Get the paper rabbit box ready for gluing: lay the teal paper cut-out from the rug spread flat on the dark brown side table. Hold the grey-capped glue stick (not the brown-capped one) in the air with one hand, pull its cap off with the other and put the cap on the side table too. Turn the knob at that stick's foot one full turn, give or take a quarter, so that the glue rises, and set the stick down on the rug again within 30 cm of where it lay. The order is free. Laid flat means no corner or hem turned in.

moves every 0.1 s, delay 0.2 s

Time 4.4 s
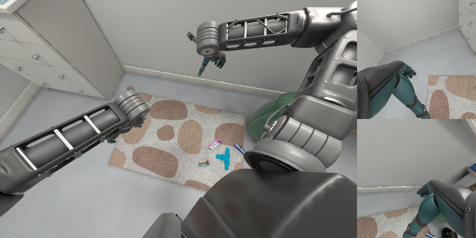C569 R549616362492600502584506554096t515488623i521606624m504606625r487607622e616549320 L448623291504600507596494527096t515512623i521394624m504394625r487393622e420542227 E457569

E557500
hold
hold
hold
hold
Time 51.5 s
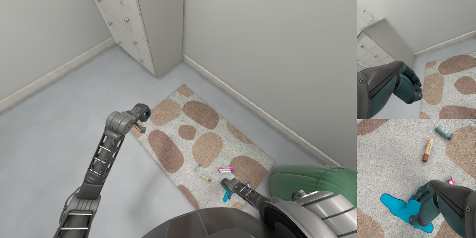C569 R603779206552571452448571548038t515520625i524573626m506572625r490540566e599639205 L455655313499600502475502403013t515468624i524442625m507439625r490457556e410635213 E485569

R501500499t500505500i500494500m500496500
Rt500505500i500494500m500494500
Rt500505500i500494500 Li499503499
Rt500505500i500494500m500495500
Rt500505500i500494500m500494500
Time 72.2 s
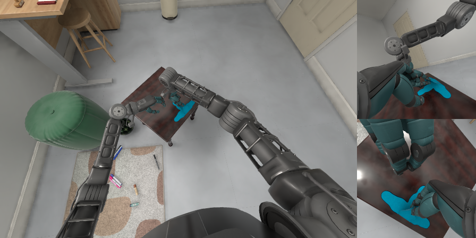C569 R504668340565567463450574546000t515538625i524548625m506549625r490541559e556607293 L474655327551585512436547439038t515479625i523427626m506427625r490460566e417636221 E485569

Lt519438457i501457477m498444479r494406529
Lt493451463i500476481m498467482r494408494
Lt485473480i500489490
Lt491492495i499499499m500497498
Lt498506505i494522518m500516509r500504503
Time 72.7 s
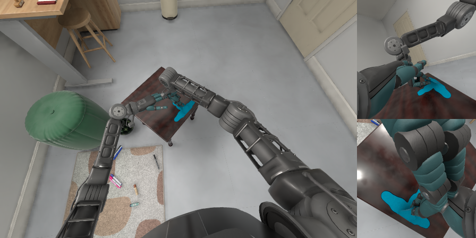C569 R504668340565567463450574546000t515538625i524548625m506549625r490541559e556607293 L474655327551585512436547439038t572415587i526364605m505360614r485387619e417636221 E485569

Lt494521512i491554529m500569511r502544521
Lt483535511i493582521m501591482r505588504
Lt471543501i497565507m502572456r506587464
Lt473535494i500535498m502531459r505552449
Lm501507481r502514467
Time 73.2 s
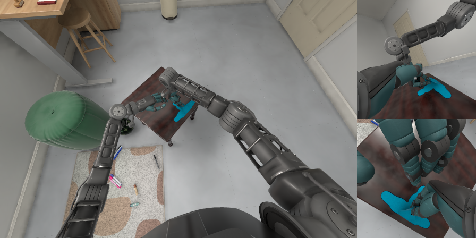C569 R504668340565567463450574546000t515538625i524548625m506549625r490541559e556607293 L474655327551585512436547439000t550419588i517412628m504426619r485409620e417636221 E485569

Lt492509497i500503499m501502493
Lt496503497m500500495r500500495
R500500501500501502500t500508497i499497499m500498499 Lt497503498i500505499
R501499501499503506500t500504498i500502500m500502499r500499503 Lt498502499i500504499
R503498501499504509500t500497499i501510501m500509500r500499506 L502503503i501504499
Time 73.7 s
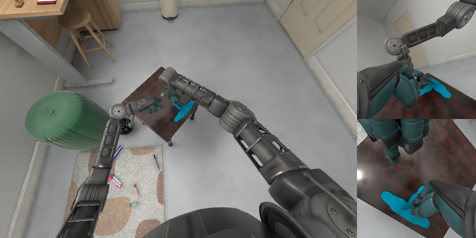C569 R504668340565567463450574546000t515538625i524548625m506549625r490541559e556607293 L474655327551585512436547439000t523454582i517448625m506456576r490460569e417636221 E485569

R504498501500504511500t500496499i500509500m500511500 L505508508499501500500i500501500
R504498500502503511500t500493499i500515500m500512500r500500504 L509513513499501499500
R504498500504502510500t500494500i500509500m500507500 L511517517
R504500498506501511500t500494500i500508500m500506500 L512519519499500499500
R504501496508500512500i500503500 L513519520499501499500e512492522
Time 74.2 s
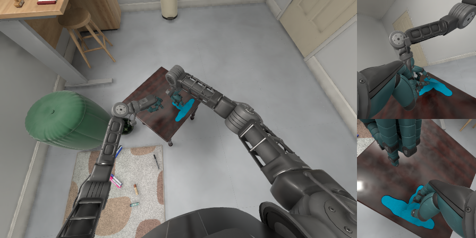C569 R504667341553575460443566548006t515536624i524556625m506558625r490540565e564610293 L475657329551585511436546439000t521456581i517452625m506456575r490460567e420635225 E485569

R505501496510500512500t500495500i500505500m500505500 L514518519499500499500e509490522
R505501496511500513500i500503500 L514516519e512491521
R505502496510500513500t500494500i500505500m500505500 L515514517500500500500
R506502495510500512500 L518512515
R506502495510500512500t500494500i500505500m500505500 L518509514500500500500
